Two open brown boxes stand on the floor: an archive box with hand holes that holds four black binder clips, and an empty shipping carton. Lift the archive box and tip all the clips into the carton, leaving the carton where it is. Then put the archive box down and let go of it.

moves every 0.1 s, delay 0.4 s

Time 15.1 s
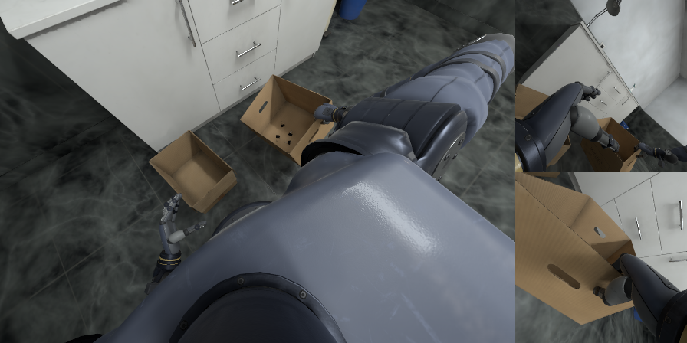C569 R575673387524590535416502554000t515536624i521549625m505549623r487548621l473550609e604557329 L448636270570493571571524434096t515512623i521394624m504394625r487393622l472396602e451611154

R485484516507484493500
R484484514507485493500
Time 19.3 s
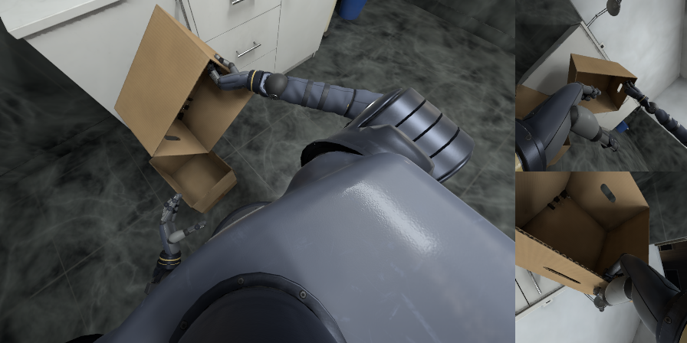C569 R463596381439465571423545455000t515536624i521547625m505550623r488551623l473551609e585592329 L448636270570493571571524434096t515512623i521394624m504394625r487393622l472396602e451612154

R501501481510495510500
R504501487508496509500
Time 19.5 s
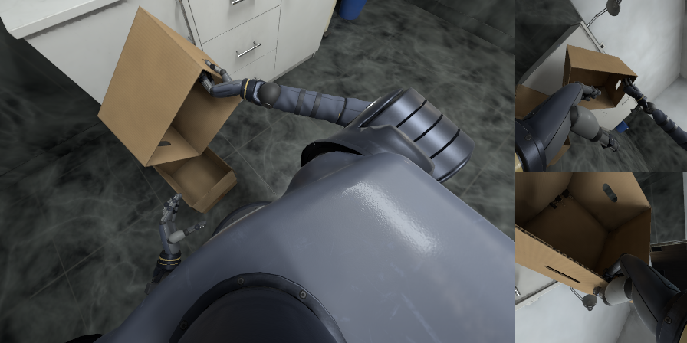C569 R458595373437456564422544455000t515536624i521547625m505550623r488551623l473550609e582598326 L448636270570493571571524434096t515512623i521394624m504394625r487393622l472396602e451611154

R506500490507497509500
R507499492507498509500
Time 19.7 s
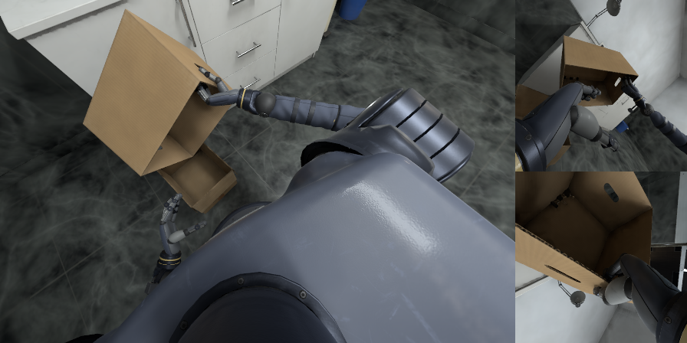C569 R455595366438446557421542454000t515537624i521548625m505550623r488551623l473550609e580600325 L448636270570493571571524434096t515512623i521394624m504394625r487393622l472396602e451612154

R506499494506498508500
R505498495505498507500
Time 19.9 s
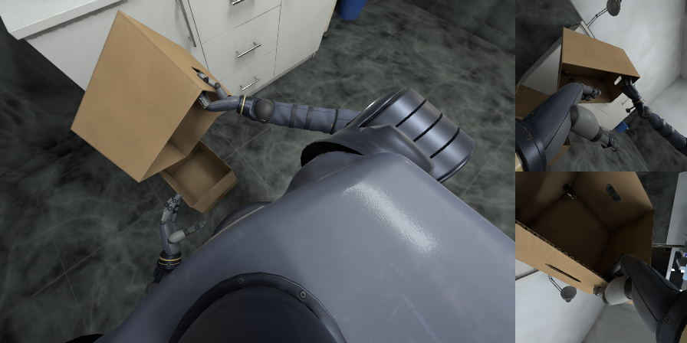C569 R455595361440438550421540454000t515537624i521548625m505550623r488551622l473550609e580601324 L448636270570493571571524434096t515512623i521394624m504394625r487393622l472396602e451612154

R504498497504499507500
hold
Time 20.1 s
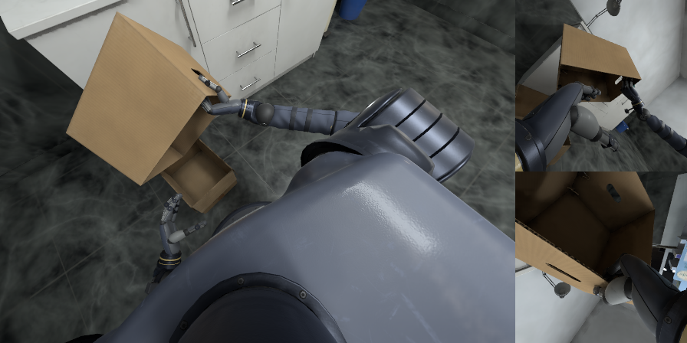C569 R457595359442433546420538454000t515537624i521548625m505550623r488551622l473549609e580602324 L448636270570493571571524434096t515512623i521394624m504394625r487393622l472396602e451612154

R501499499t507538479i497480490m500492496r501490494
hold
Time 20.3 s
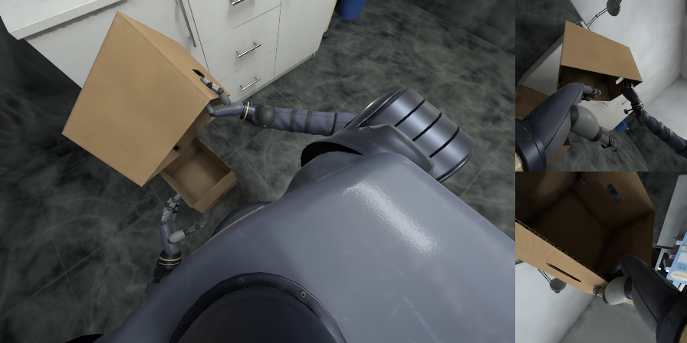C569 R458595357444428542419537455000t515537624i521548625m505550623r488551622l473549609e580602323 L448636270570493571571524434096t515512623i521394624m504394625r487393622l472396602e451612154

hold
hold
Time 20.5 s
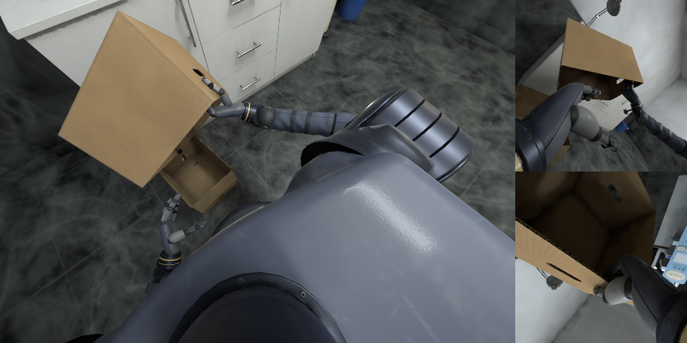C569 R459595356446425539418535455000t515537624i521548625m505550623r488551622l473549609e580602323 L448636270570493571571524434096t515512623i521394624m504394625r487393622l472396602e451612154

hold
hold
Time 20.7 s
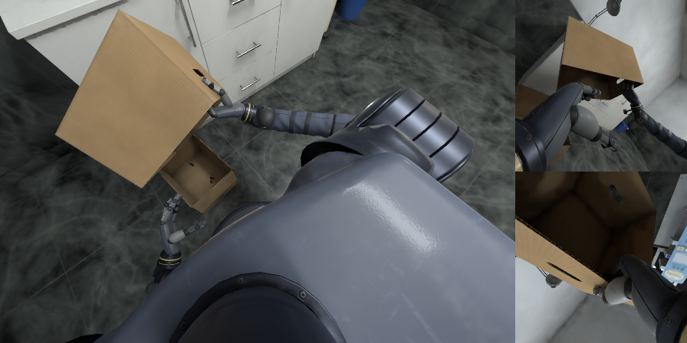C569 R459595356447424539418535455000t516537624i521548625m505550623r488550622l473549609e579603323 L448636270570493571571524434096t515512623i521394624m504394625r487393622l472396602e451612154

R497499501498501500500
R493499503496502497500m500493496r502492496
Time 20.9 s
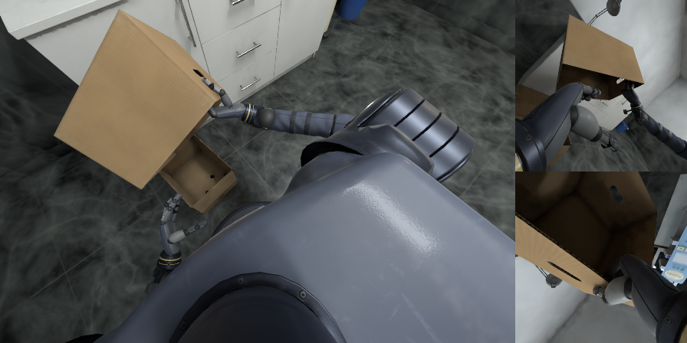C569 R459595356447424539418535455000t516537624i521548625m504549623r487549621l473548608e579603323 L448636270570493571571524434096t515512623i521394624m504394625r487393622l472396602e451612154

R490499505493502495500
R489498507490503493500
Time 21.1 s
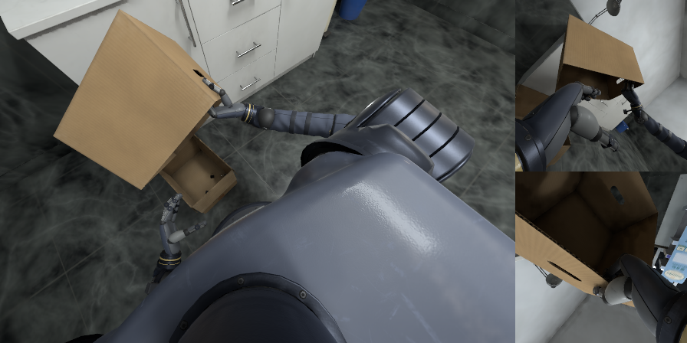C569 R459595356447424539418535455000t516537624i521548625m504549623r487549621l473548608e579603323 L448636270570493571571524434096t515512623i521394624m504394625r487393622l472396602e451612154

R491497513488505491500
R496496519487506490500
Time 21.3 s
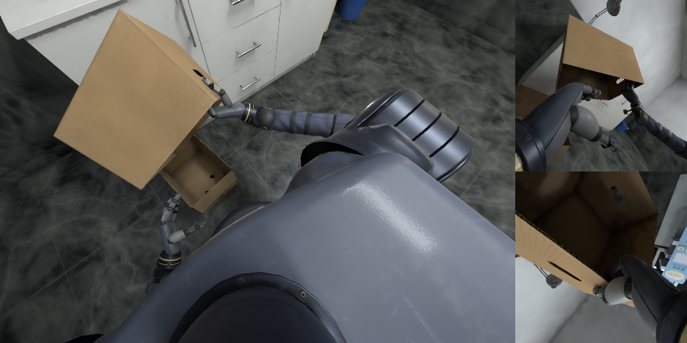C569 R459595356447425540418535455000t516537624i521548625m504549623r487549621l473548608e579603323 L448636270570493571571524434096t515512623i521394624m504394625r487393622l472396602e451612154

R505497528487507490500
R515499535487507490500
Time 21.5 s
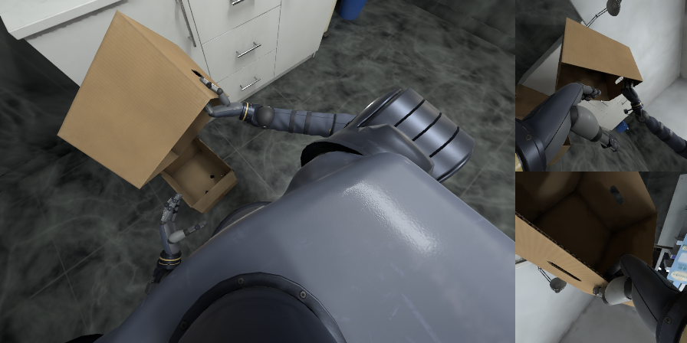C569 R457595357443430544419537455000t516537624i521548625m503550623r488549621l473548608e579603323 L448636270570493571571524434096t515512623i521394624m504394625r487393622l472396602e451612154

R525500539487507492500
R532501540488507493500
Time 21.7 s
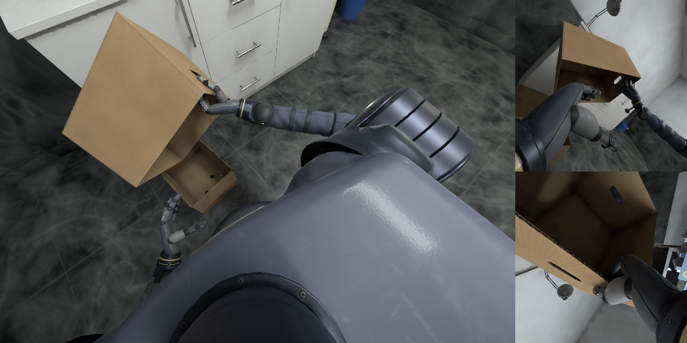C569 R454595360440439552420540454000t516537624i521548625m503550623r488549621l473548608e579603323 L448636270570493571571524434096t515512623i521394624m504394625r487393622l472396602e451612154

R537503539489508494500
R540506536490508495500
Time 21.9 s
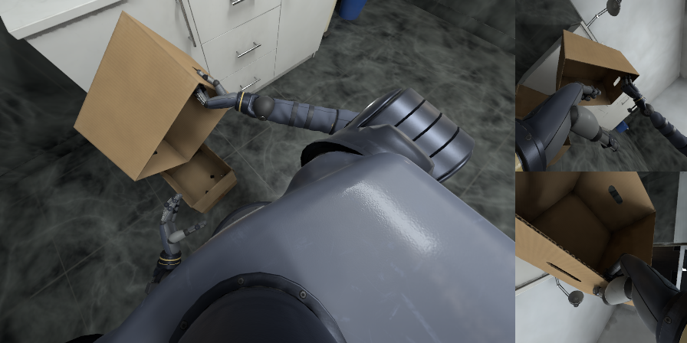C569 R455595366438450560422542454000t516537624i521548625m503550623r488549621l473548608e580602324 L448636270570492571571524434096t515512623i521394624m504394625r487393622l472396602e451612154

R541509533491507495500
R542512531491507495500t505539479r501493496
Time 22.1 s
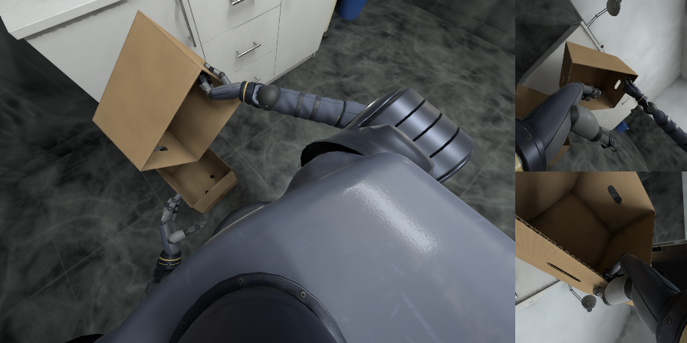C569 R460596375438461568423544454000t516536624i521548625m503550623r488550621l473548608e583596326 L448636270570492571571524434096t515512623i521394624m504394625r487393622l472396602e451612154

R542515529491507496500
R542519526491507496500
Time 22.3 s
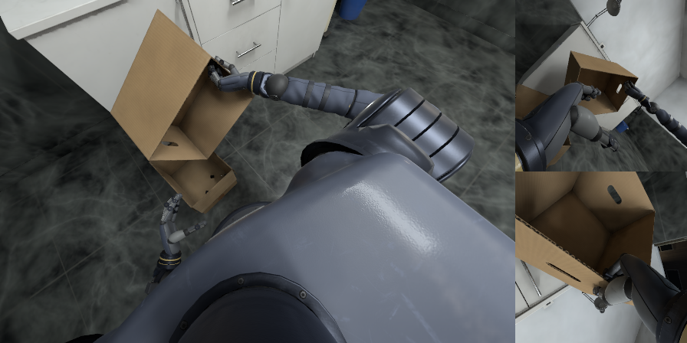C569 R468597384439471574423545455000t516536624i521548625m503550623r488550621l473548608e588589329 L448636270570492571571524434096t515512623i521394624m504394625r487393622l472396602e451612154

R542523522490508495500e510466504
R542525519490508495500e507469504
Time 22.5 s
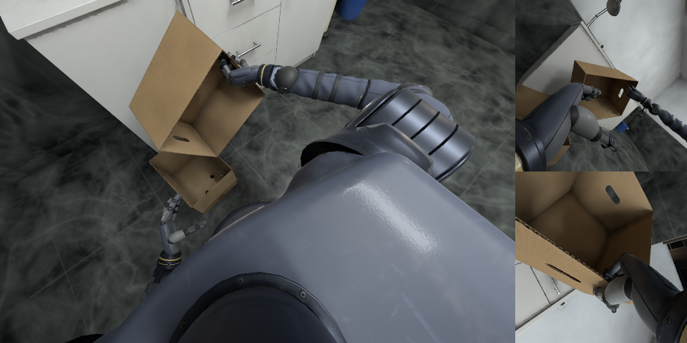C569 R476599391442479579423546456000t516536624i521548625m503550623r488550621l473549608e593581330 L448636270570492571571524434096t515512623i521394624m504394625r487393622l472396602e451612154

R542526517489508495500e504473504
R542529515488508496500
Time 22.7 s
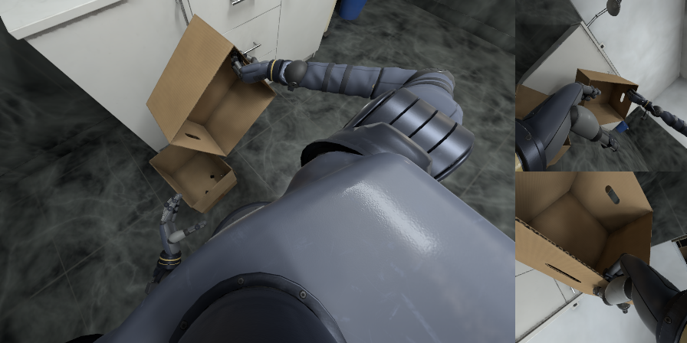C569 R486603398446487583423547456000t515536624i521547625m503550623r487550621l473549609e597573331 L448636270570492571571524434096t515512623i521394624m504394625r487393622l472396602e451612154

R542530512488509496500
R541531509488509496500i497483491l501498499
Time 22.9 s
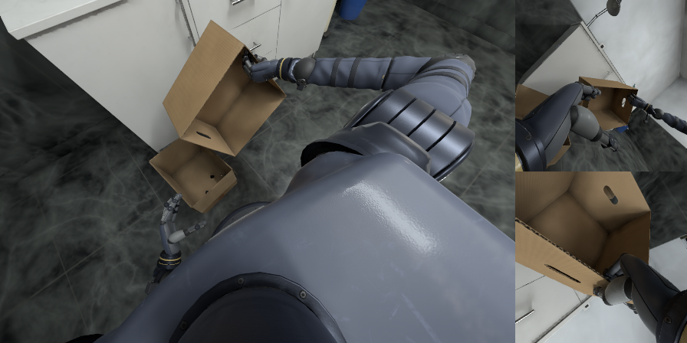C569 R495608403450496586423547457000t515536624i521547625m503550623r487550621l473549609e599566332 L448636270570493571571524434096t515512623i521394624m504394625r487393622l472396602e451612154

R540531506486510497500
R538530505485511498500
